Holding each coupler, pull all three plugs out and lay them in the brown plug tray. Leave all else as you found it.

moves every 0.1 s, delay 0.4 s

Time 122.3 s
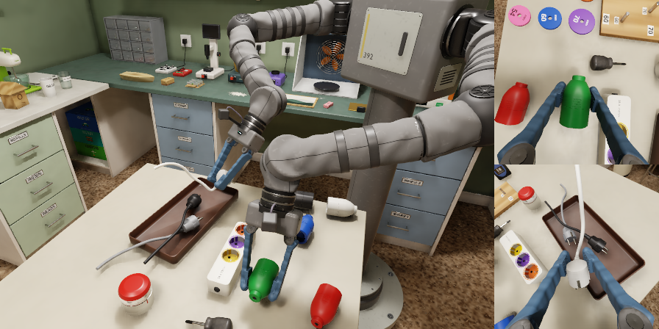C532 R479623422445574461444502583023e497541522 L506635347481589458410501544041e598552371

hold
hold
L500501500
R500500500
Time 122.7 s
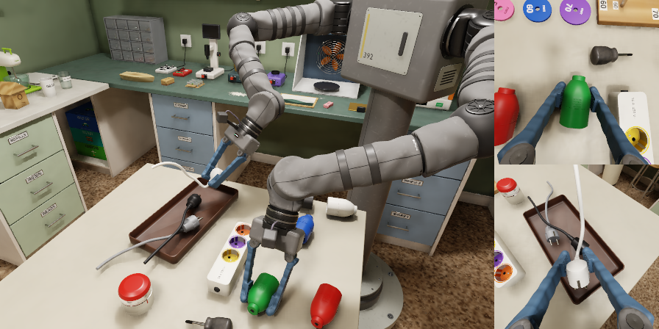C532 R474626429439573469444490582023e497540522 L506644347476587458413500549041e600558372

hold
hold
hold
R499508500 L501493502
R499518500 L502485504
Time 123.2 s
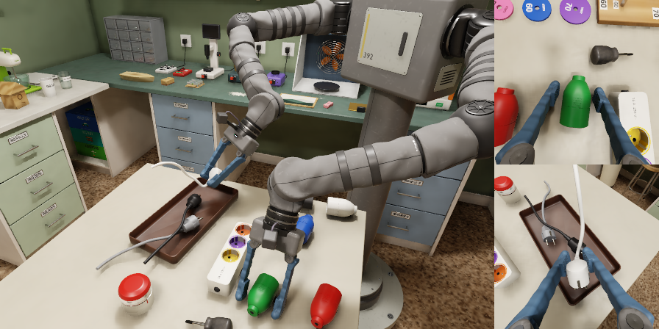C532 R473626430438572470445487582023e497541522 L506644347476587458413500549065e600558372

R498529500 L504472506
R498536500e505522493 L506462508
R498535500500500500500 L508453510
R499530501500500500524 L511449509
R499520500 L517449507
R500512500 L524451503
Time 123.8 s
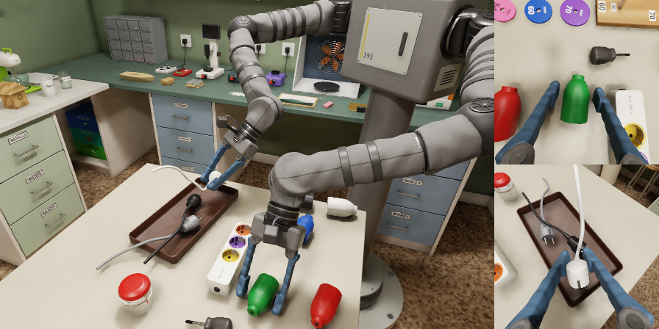C532 R473629430438573470445487582023e497543522 L506642348476587458413500549065e601556371

R500505499500500500500 L530456499
L533461496
L530469496
L524477496
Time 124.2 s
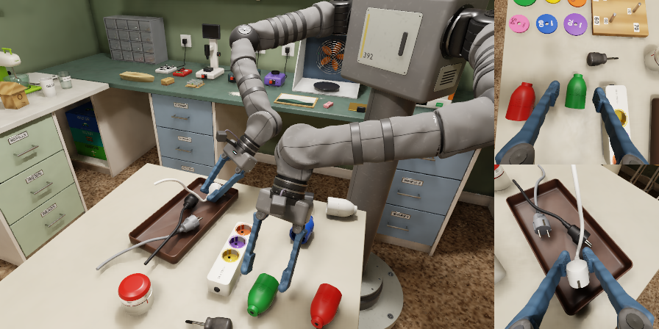C532 R473640430438573470445487582023e499549520 L509627351476587458413500549065e605548366

L515486498
hold
L503497499
hold
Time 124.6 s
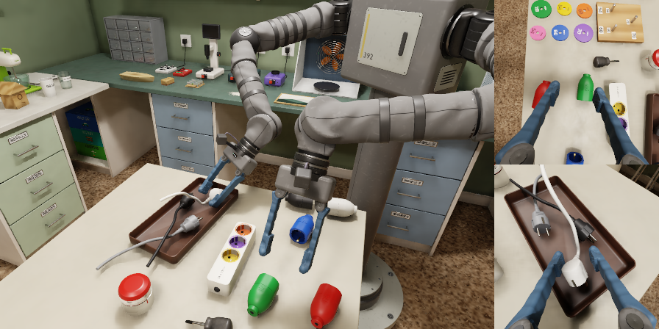C532 R473641430438573470445487582048e499550519 L519614350476587457413500550065e615540361

hold
R503491502
R507481504
R512466506e493477508
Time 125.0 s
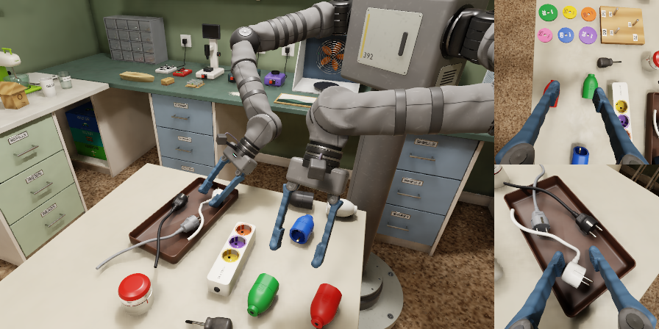C532 R473641430438573470445487582048e499550519 L522610349476587458413500549065e618538360

R516455509500500500522e492469511
R515448517e490463517
R513446525
R508448534
